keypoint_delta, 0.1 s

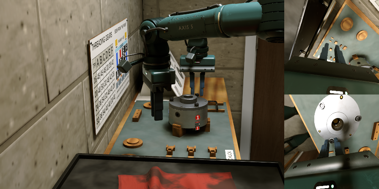R 172 377 1232, 1 100 1, -99 0 16, 18. L 28 337 924, 0 100 0, -20 0 98, 21. Base. Camera 505, -1 30 96, 100 3 0

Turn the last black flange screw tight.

R501500500496500519500500481 L500500500 B500500500
